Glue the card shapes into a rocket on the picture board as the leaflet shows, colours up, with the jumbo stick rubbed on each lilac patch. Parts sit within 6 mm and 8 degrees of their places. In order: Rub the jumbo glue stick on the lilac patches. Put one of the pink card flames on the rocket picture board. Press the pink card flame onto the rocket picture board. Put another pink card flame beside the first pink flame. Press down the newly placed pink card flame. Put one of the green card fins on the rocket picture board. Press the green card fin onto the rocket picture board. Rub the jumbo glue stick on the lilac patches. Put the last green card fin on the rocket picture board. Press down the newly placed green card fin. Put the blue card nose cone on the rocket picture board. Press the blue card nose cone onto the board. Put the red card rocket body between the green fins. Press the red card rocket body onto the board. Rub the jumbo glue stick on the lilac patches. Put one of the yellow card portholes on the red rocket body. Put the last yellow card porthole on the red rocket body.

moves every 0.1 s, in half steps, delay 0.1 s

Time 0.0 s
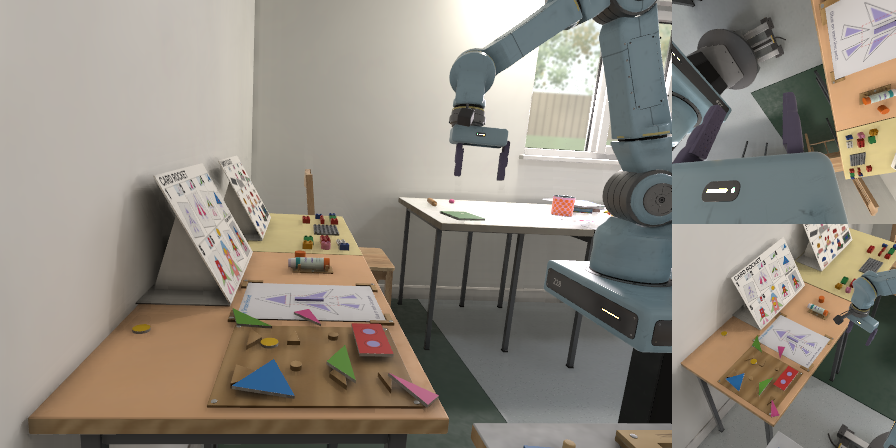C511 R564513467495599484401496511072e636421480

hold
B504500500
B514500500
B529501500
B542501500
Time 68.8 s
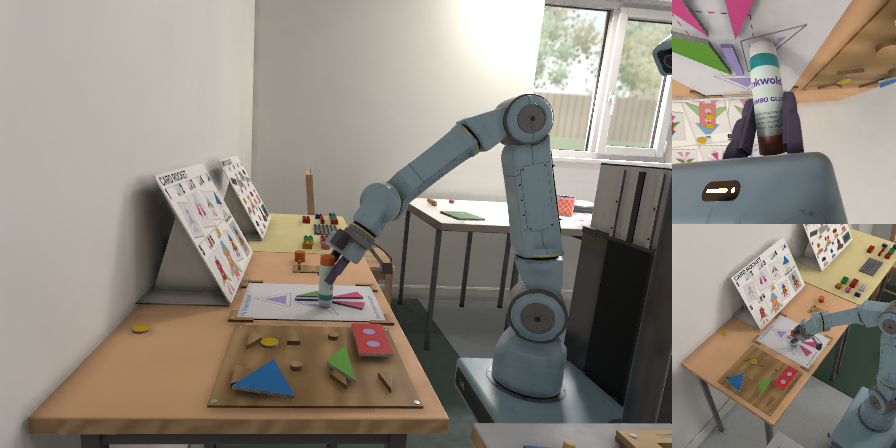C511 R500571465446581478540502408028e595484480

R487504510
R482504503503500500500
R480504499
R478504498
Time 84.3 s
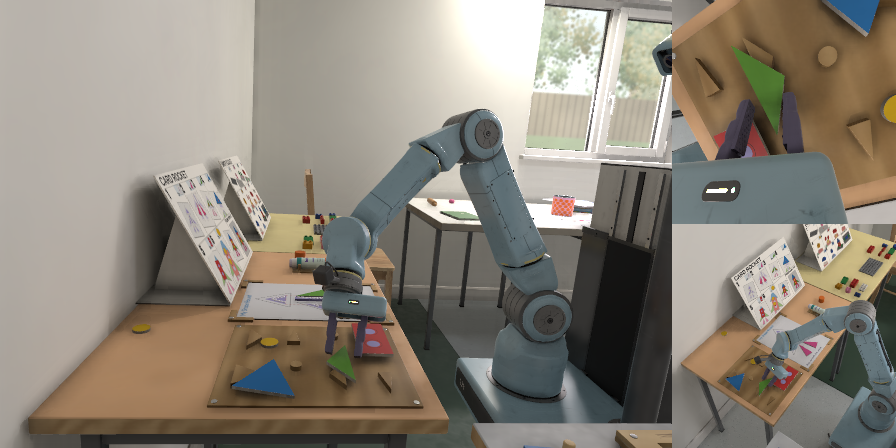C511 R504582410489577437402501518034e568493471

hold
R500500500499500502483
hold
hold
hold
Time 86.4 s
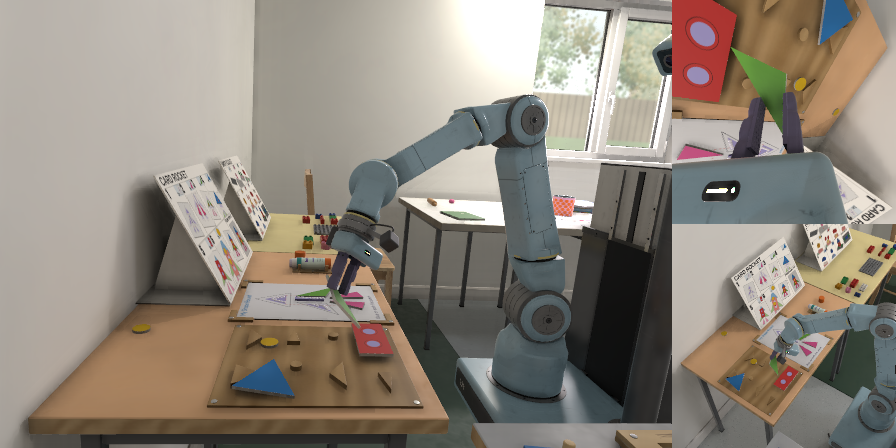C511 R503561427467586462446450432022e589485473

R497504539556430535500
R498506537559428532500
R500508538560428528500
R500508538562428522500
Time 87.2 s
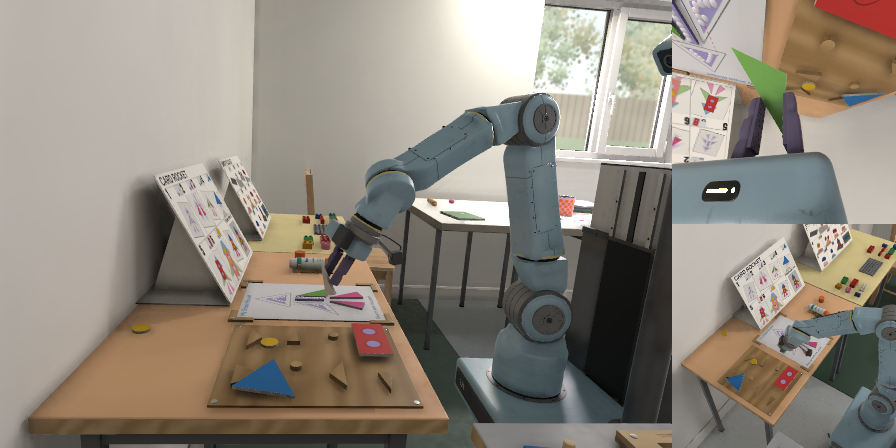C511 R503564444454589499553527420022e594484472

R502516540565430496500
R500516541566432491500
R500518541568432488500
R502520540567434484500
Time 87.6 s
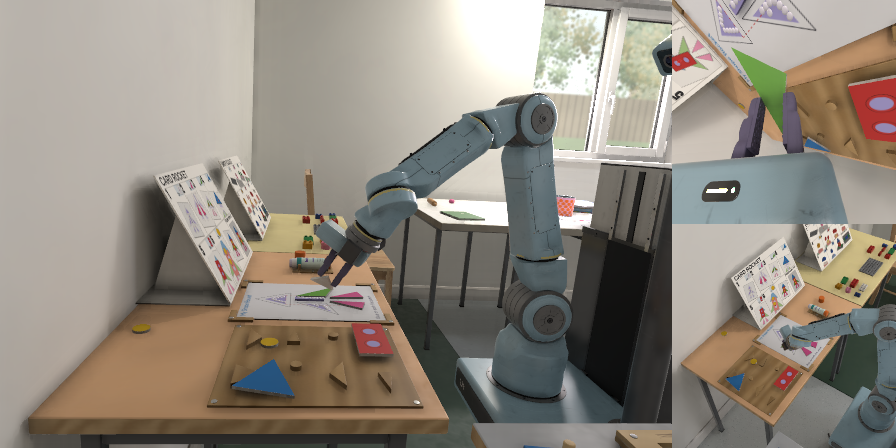C511 R503567453452586518583551478022e593484472

R500522541567436477500
R500524541567436471500
R502524540562442468500
R503526538555450467500
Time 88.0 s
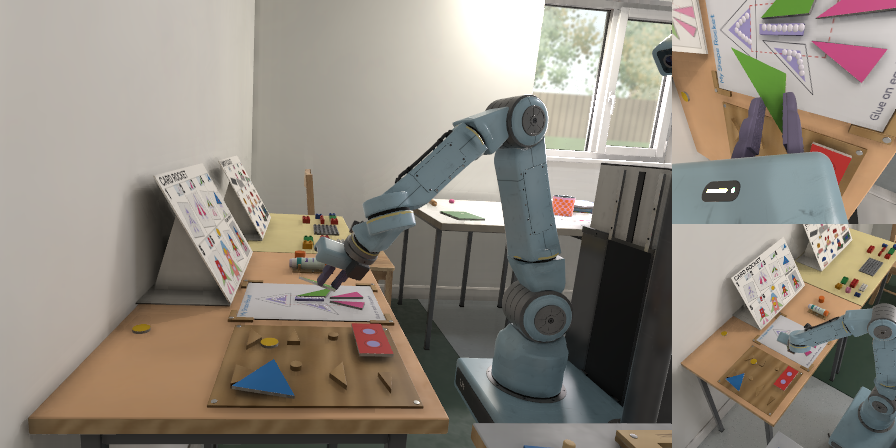C511 R503572461454581537586530542022e588485471

R501528534540464473500
R502528527524480483500
R502522517511490493500
R501510506504496498500
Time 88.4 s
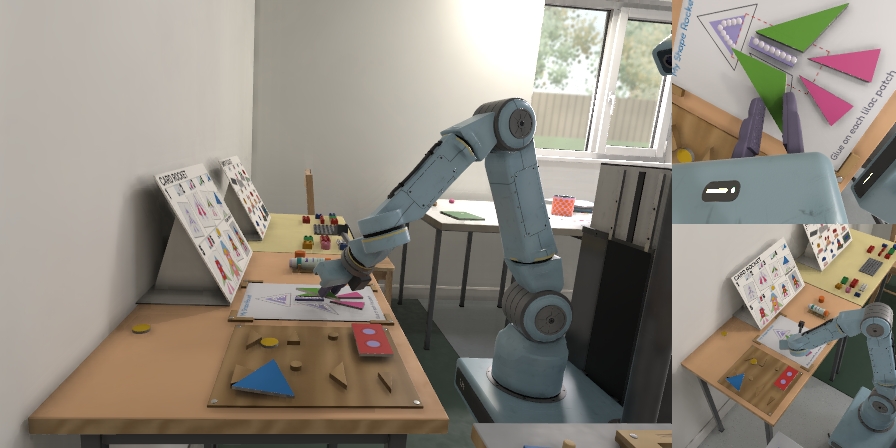C511 R503578468458577548576502565022e582487470

hold
hold
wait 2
R500508500498504499500
R500514500497508500500
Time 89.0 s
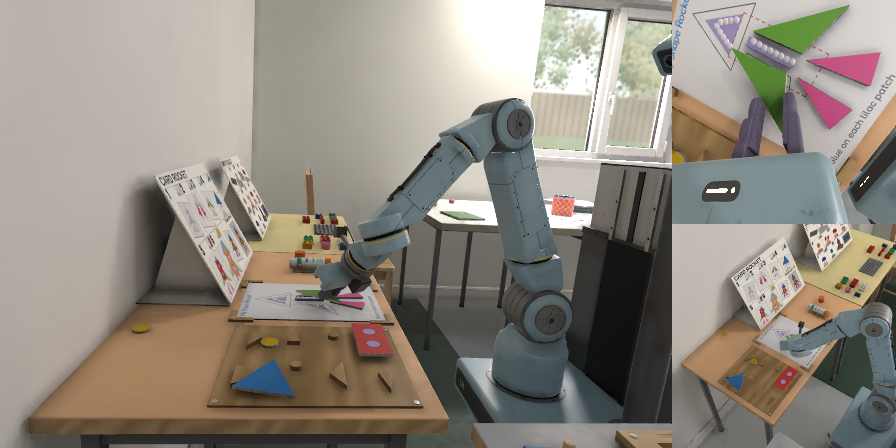C511 R503579468458577548576501565022e582487470

R500518500499508502500
R503516500500508500500e483506505
R501516498
R500512500
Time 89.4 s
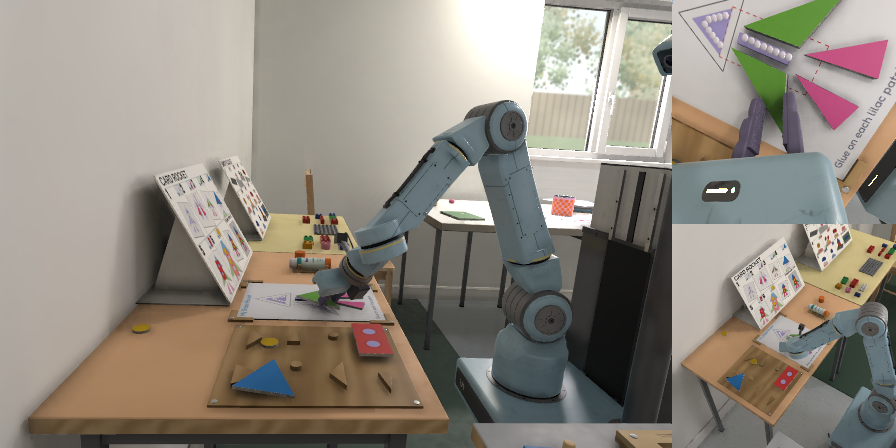C511 R503582468461577549579502561022e578489470

R500508500
R500504500
R500502500
hold
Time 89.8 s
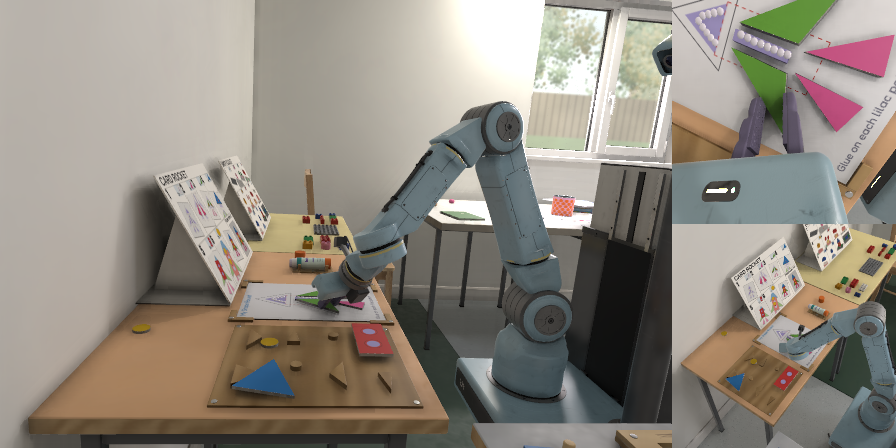C511 R503584468461577550580502561022e577489471

hold
R500500500499500502510
R500500500499500502508
hold
hold
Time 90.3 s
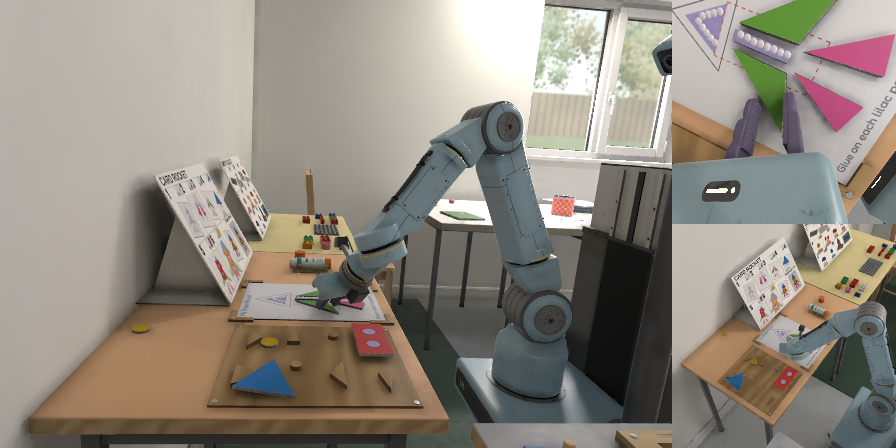C511 R503584468460577549580502560032e577489471

R500496500
R502490501
R488488503
R459494506497500503500
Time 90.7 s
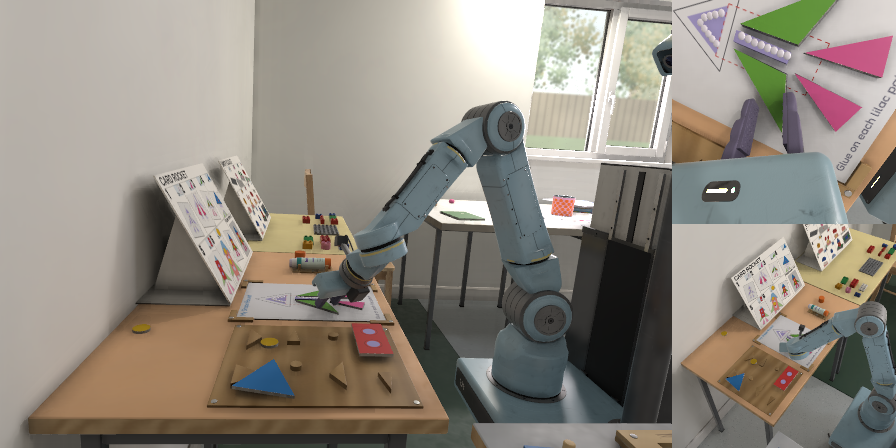C511 R503583469460577549580502561030e578489471

R451502507496500505500
R469506503
R487508500
R497512500
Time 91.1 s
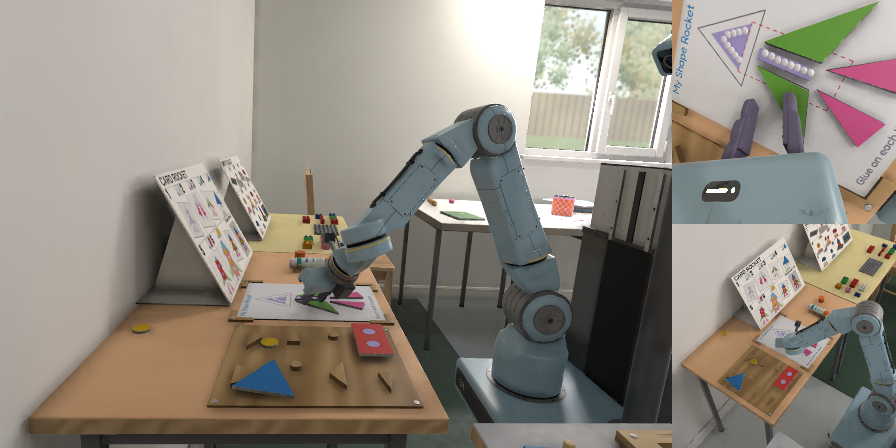C511 R496583469459577548580505560030e573491471

R500510500
hold
hold
R503492500500500500532
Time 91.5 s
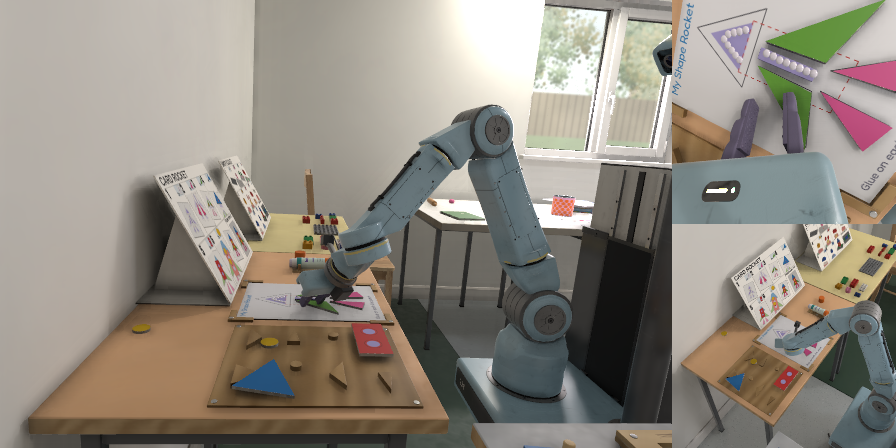C511 R495584469458577548579505561030e572491471

R501476498
R499462489499500502500
R493458474495496506500
R484458441486486514500
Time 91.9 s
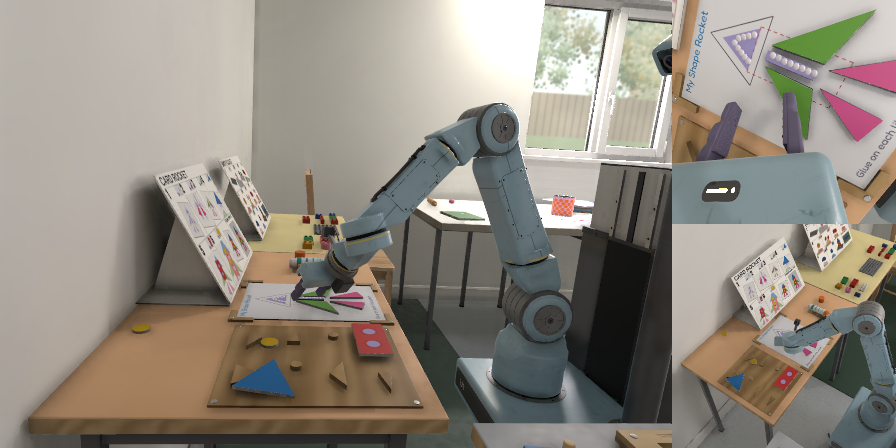C511 R495578468457577547579507561058e575490471

R476462409478476518500
R473472383471472510500
R472482372468472498500
R474492366468474479500
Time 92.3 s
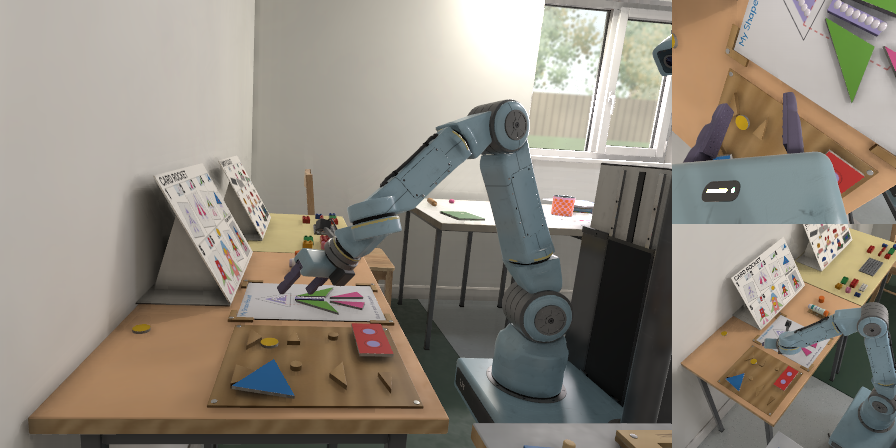C511 R490571447444579525566525571062e579488470

R475500368472474462500
R480506381478476451500e399552504
R487512392482480442500
R491512406483484438500
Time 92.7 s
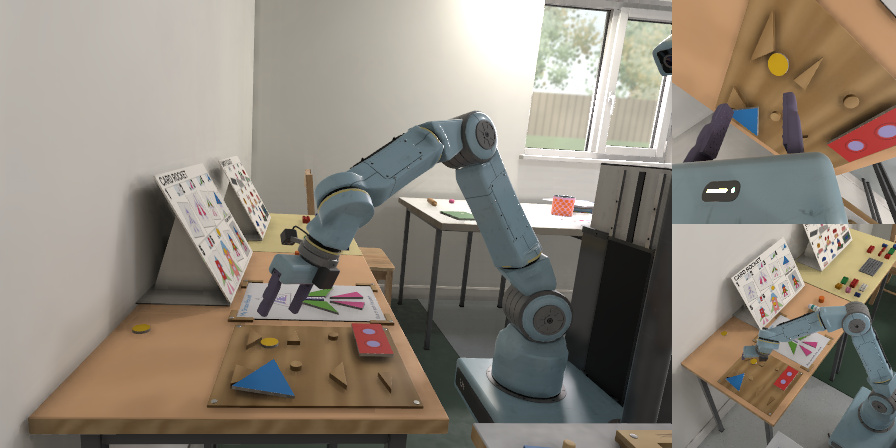C511 R486571420467594501560520577062e565495470

R495514417488486439500
R497514431491488444500
R498518445495492458500
R497520462497496475500
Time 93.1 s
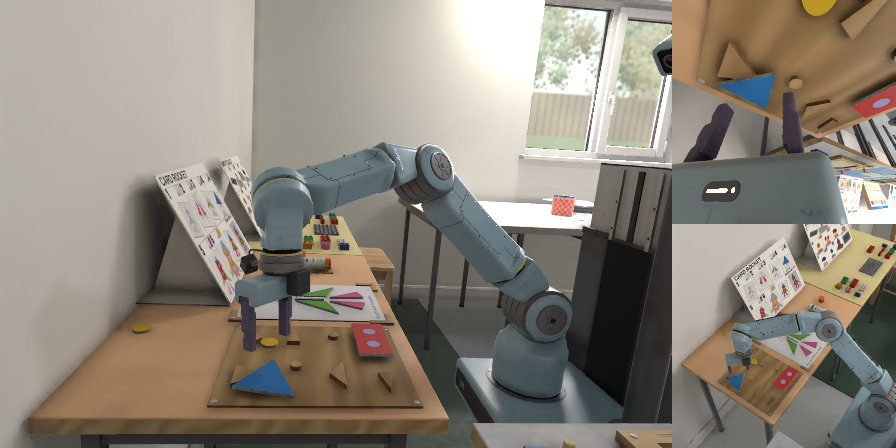C511 R485573403510599491557502582062e543513462

R499514479499498489500
hold
hold
hold
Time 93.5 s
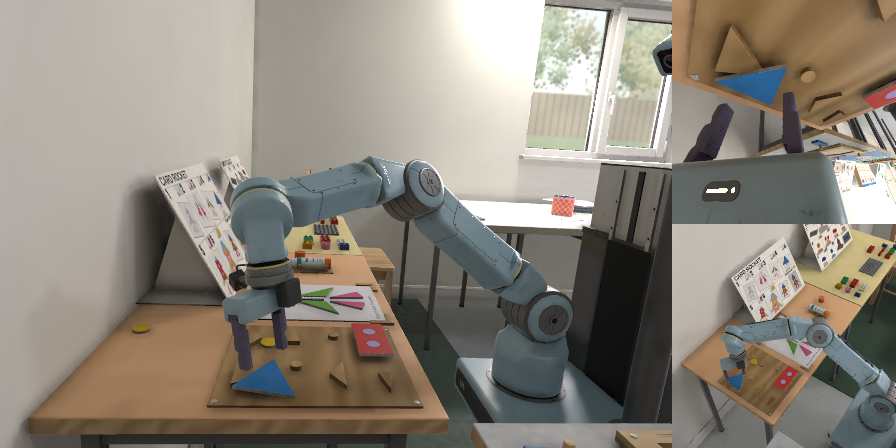C511 R484575399518598491555498583062e538521456

hold
R505508497500500497500
R510516490498500496500
R511520486497500497500
R514518486497500497500
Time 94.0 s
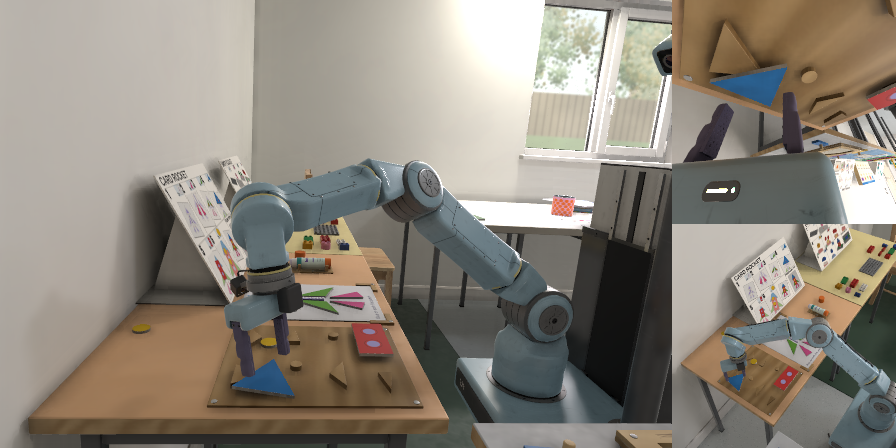C511 R486578398519598490555498583062e537521456

R513518487498500496500
R512516489
R506518492498500499500
R503518497
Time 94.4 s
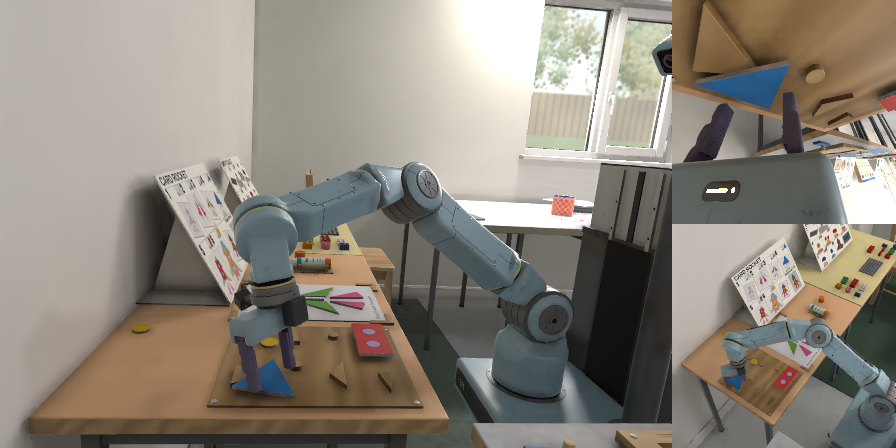C511 R488581395521597489555498583062e537522456

R497514500
R498506499
hold
hold
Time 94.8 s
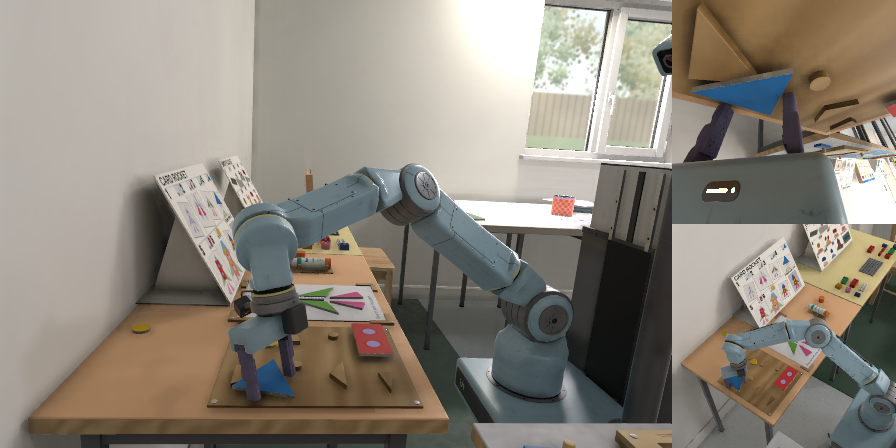C511 R488584395521597488555498583062e536523456

hold
R500500500500500500484
hold
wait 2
R500500500500500500493
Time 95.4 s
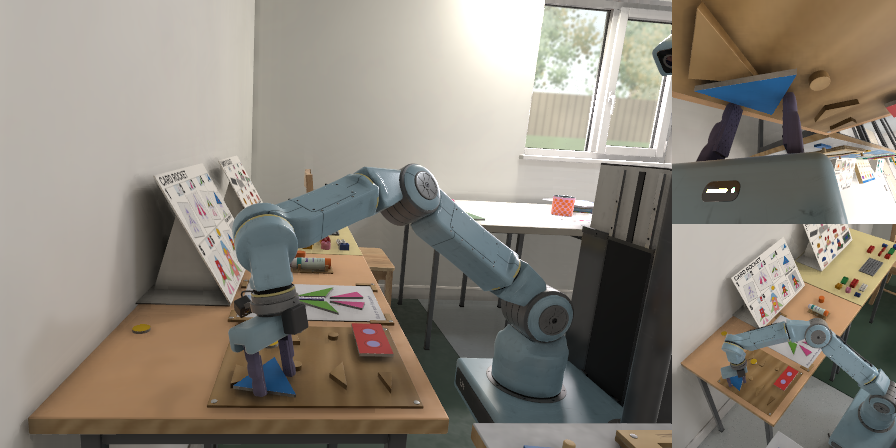C511 R488584395521597488555498583050e536523456

hold
R500496500
R503490500
R501480506500504503500
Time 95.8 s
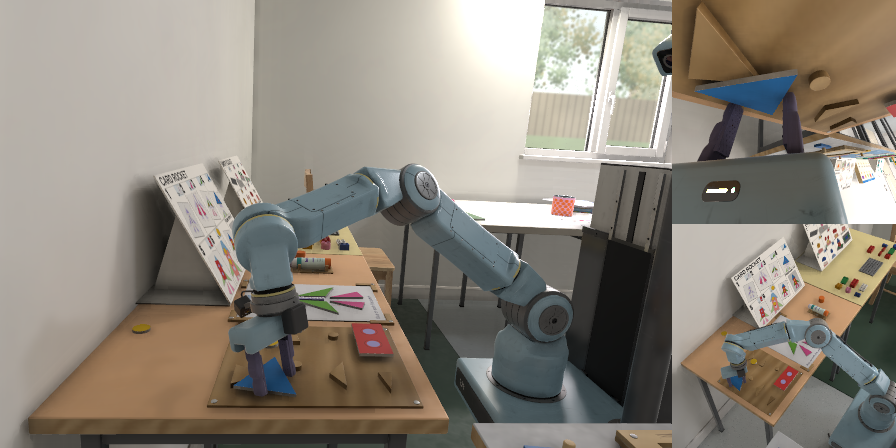C511 R488584395521597488555498583049e536523456

R496472517502508507500
R490470535501520518500
R484474549498538532500
R481478556493552541500
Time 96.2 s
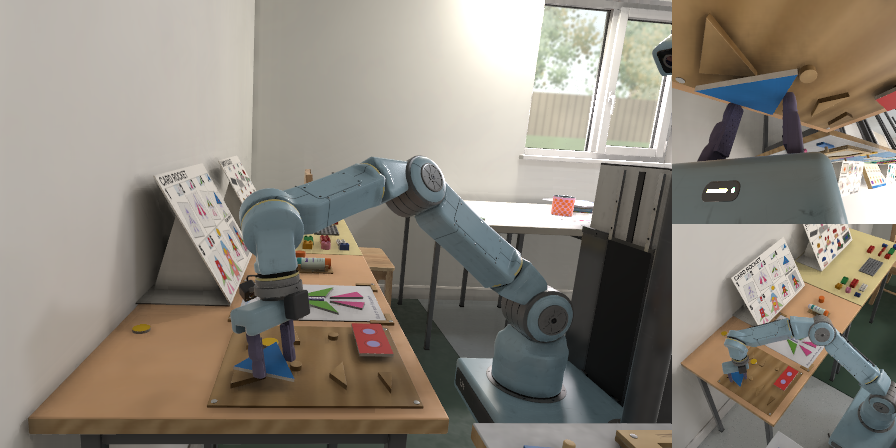C511 R487579399514598488562501579049e540517459

R480484561489562542500
R480488566486568540500
R481490569480572535500
R478492572473576530500
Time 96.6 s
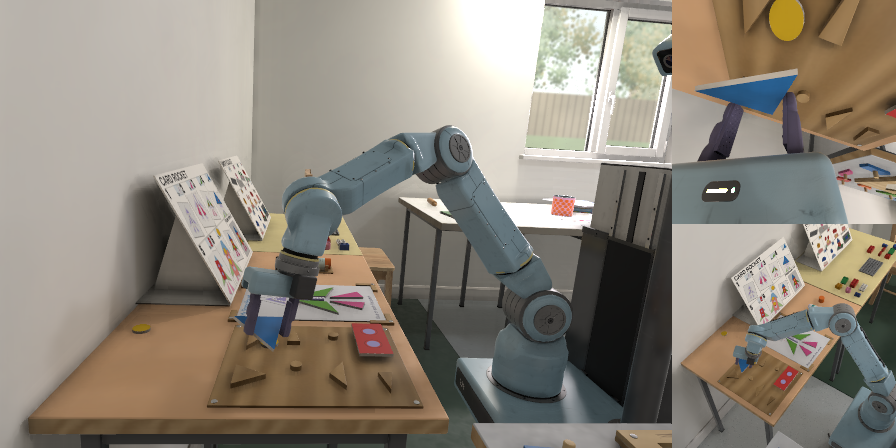C511 R483575412478596483586528544049e555502469

R477492579468580521500
R481496582464580512500
R482498583460580509500
R482500583457580506500
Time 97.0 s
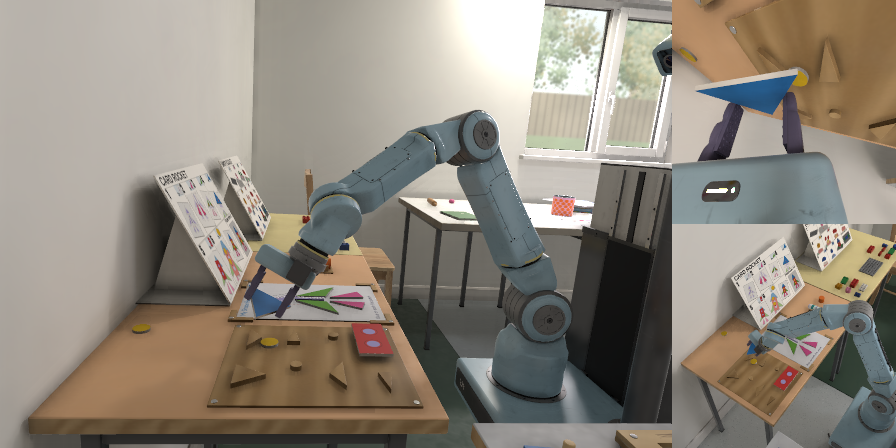C511 R478574429453587484588545482049e567494472

R483502589457580499500
R484506590459580490500
R486510591464580481500
R487514587468578472500
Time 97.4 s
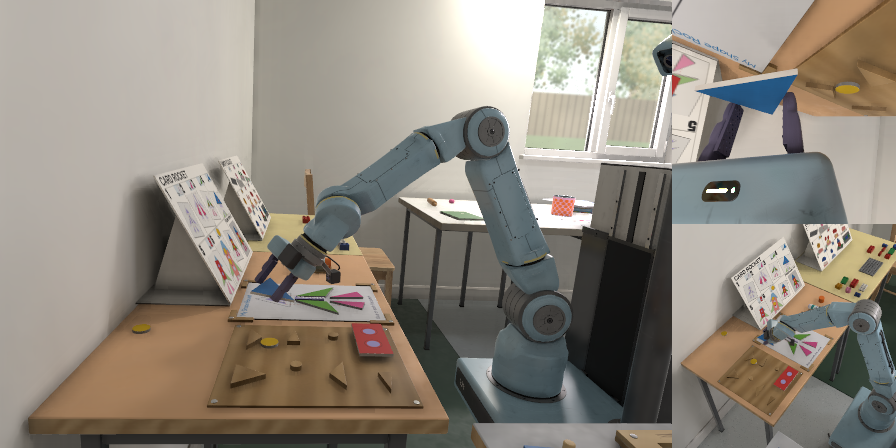C511 R475574448444582489558529424049e571492473

R491516582477570468500
R494518572485558470500
R494520552493536477500
R495518535498518486500
